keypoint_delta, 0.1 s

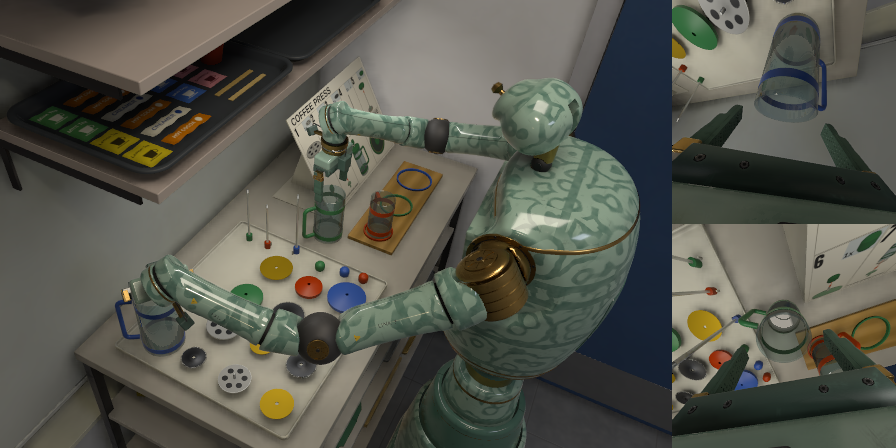R 51 991 1266, 0 100 1, 56 0 83, 105. L -313 958 854, -32 74 59, -88 0 -47, 110. Base. Camera 1165, 4 66 75, 100 -6 0

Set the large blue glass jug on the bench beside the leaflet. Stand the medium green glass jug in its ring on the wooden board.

R502511498 L496511506 B500500500
